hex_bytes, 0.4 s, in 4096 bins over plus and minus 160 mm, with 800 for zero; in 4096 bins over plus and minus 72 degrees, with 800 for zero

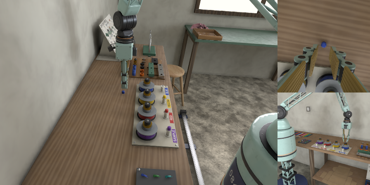R -46 541 921, 2 100 0, 4 0 100, 30. Base. Camera 610, 3 55 84, 100 -6 0

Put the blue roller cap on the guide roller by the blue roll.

8467F2892800800800D3D800800800
